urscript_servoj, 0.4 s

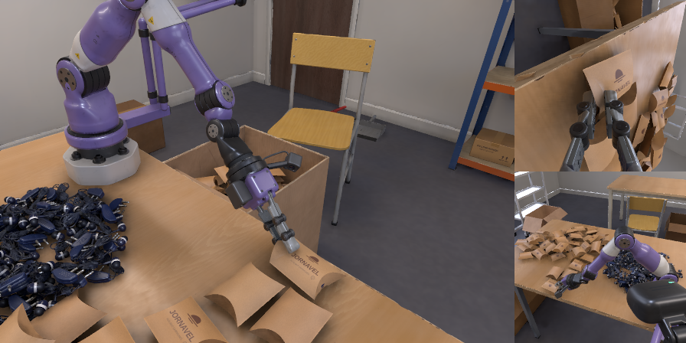R joints -18 41 110 20 -17 112, 463 58 781, 76 -10 -64, 63 -8 77, 8. Camera 715 -288 1171, -58 63 -52, 73 68 1
servoj([-0.3099, 0.7134, 1.9121, 0.3479, -0.2979, 1.9629])
rq_move(230)

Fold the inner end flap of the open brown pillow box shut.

servoj([-0.3047, 0.7126, 1.9028, 0.3402, -0.2826, 1.9533])
rq_move(234)
